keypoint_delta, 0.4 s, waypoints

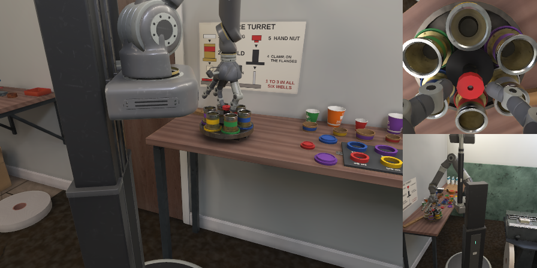R 102 325 1087, 0 100 2, -54 -2 84, 44, tips 0 -35 176, 30 125 157, 0 32 178, -30 125 157. Base. Camera 458, -1 39 92, 100 1 0

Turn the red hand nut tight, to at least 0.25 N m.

R500500502521500546473501452t500500500i500500500m500499500r500500500 B500500500
